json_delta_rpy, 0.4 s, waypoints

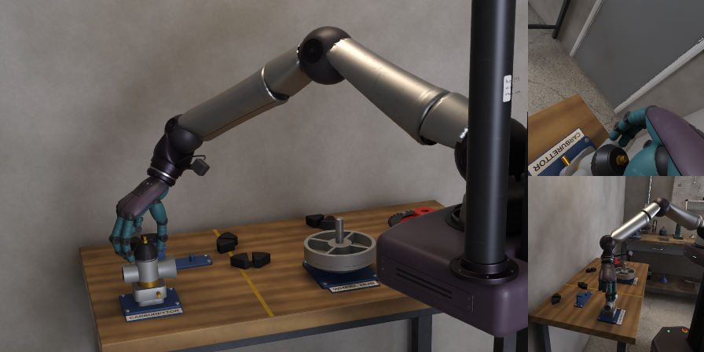R 653 299 935, 1 0 -100, -1 100 0, 51, tips 15 13 124, 24 80 125, 6 80 125, -10 40 66, -21 39 60. Camera -779 991 1563, 79 -54 -30, -57 -82 -4

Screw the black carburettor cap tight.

{"arm": {"position": {"x": 0.4, "y": -3.5, "z": -0.3}, "rotation": {"roll": 0.1, "pitch": 0.8, "yaw": 22.5}, "grip": 0.29, "thumb": {"thumb_x": 1.2, "thumb_y": 18.2, "thumb_z": -2.5}, "index": {"index_x": -0.9, "index_y": -8.1, "index_z": -1.0}, "middle": {"middle_x": 0.0, "middle_y": -7.6, "middle_z": -1.5}, "ring": {"ring_x": 0.0, "ring_y": 0.0, "ring_z": -3.0}, "little": {"little_x": 0.0, "little_y": 0.0, "little_z": -2.0}}}
